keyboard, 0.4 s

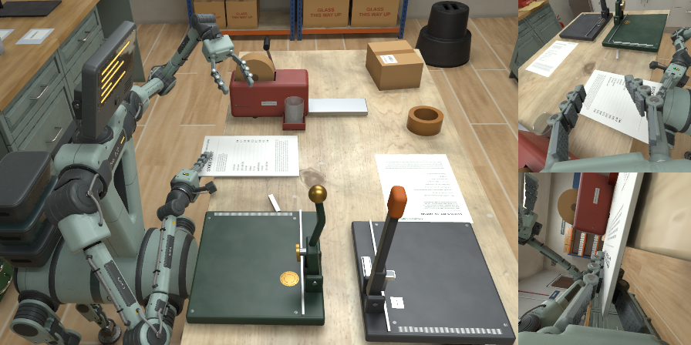R -195 895 1232, 31 0 95, 0 100 0, 3. L -93 698 1325, 42 50 -76, -88 0 -48, 70. Camera 903, -2 61 79, 100 4 0

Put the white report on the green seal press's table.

R> d25 r45 w17 e8 x3
